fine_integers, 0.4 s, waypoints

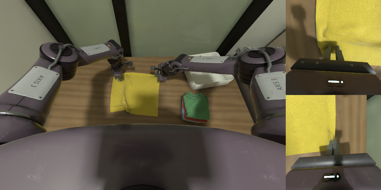R 612 -100 31, 41 28 -87, 91 -5 41, 2. L 593 162 15, 0 0 -100, -100 -8 0, 14. Base. Head 0 64. Camera 119 0 721, 43 0 -90, 0 -100 0
61181,-9986,3103,20695,20993,7589,180,59322,16235,1460,-23098,21253,5,1413,0,0,0,15,11179

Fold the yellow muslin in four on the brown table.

61199,-9989,3088,20690,20991,7589,116,59178,16212,1226,-23104,21260,21,905,17,2,-1,21,11176
